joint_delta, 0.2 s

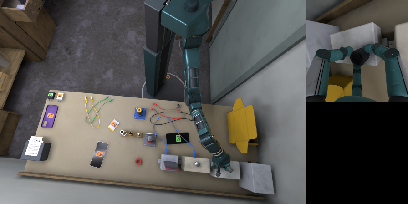R joints 45 49 66 42 -49 141, 645 -421 115, 57 -14 -81, -79 19 -59, 29, tips 0 -18 150, 23 13 152, -21 12 152. Torso joints 569. Base. Camera 250 -596 1072, -17 25 -95, 80 59 1

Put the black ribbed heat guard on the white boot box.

R500499498502502497486t500500500i492495497m508495497 B500500500
